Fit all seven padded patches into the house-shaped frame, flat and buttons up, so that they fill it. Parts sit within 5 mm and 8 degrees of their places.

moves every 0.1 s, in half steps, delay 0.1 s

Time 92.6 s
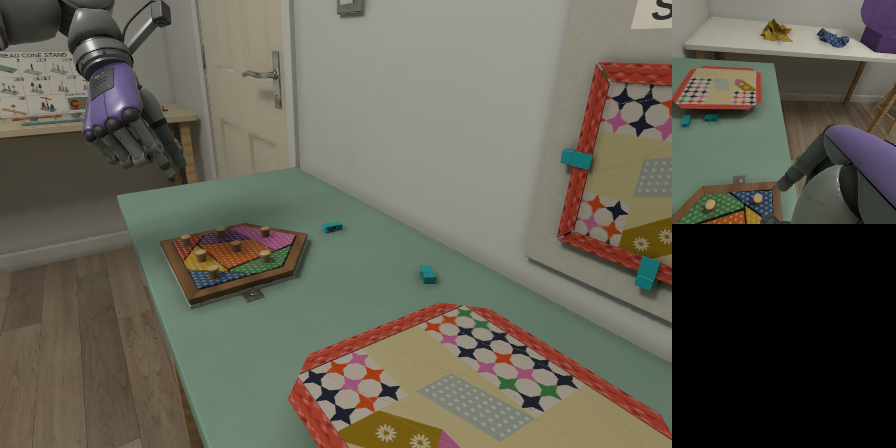C524 R447535379545588516510513401010t515527622i515568623m506536587r491531578l482532570e402491379

hold
hold
hold
R500498497
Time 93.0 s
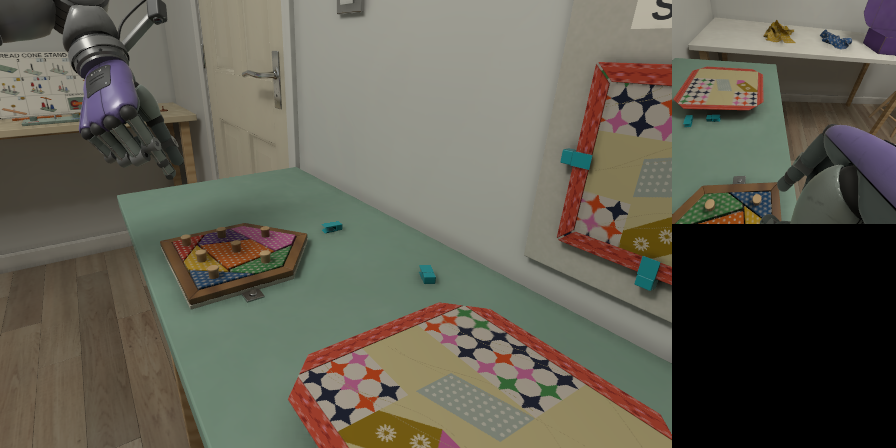C524 R447534379545588516511513401010t515527622i515568623m506536587r491531579l482532571e402491379

hold
hold
hold
hold
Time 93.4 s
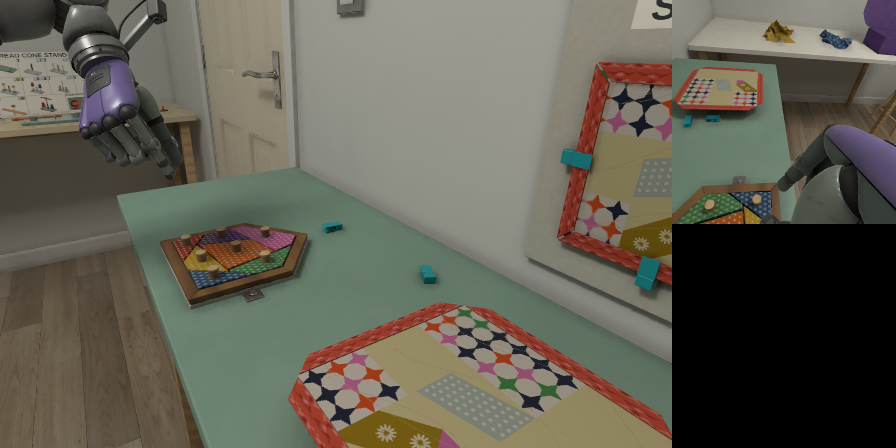C524 R447534379545588516510513401010t515527622i515568623m506536587r491531579l482532571e402491379

done
